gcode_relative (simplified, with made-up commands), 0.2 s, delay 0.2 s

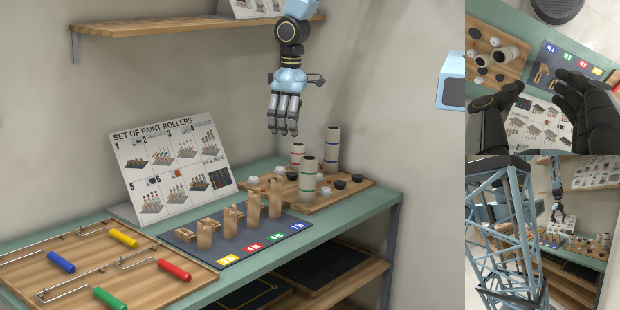R 597 -134 306, 0 0 -100, 0 100 0, 57, tips 0 -48 176, 30 32 178, 0 32 178, -30 32 178. Base. Camera 113 1423 750, 37 -87 -32, -92 -40 1

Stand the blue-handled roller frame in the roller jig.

G91 G1 X0.0 Y0.0 Z0.0 A0.0 B0.0 C0.0 S43.2
M100 (thumb) 0.0 -3.5 0.1
M100 (base) 0.0 0.0 6.1
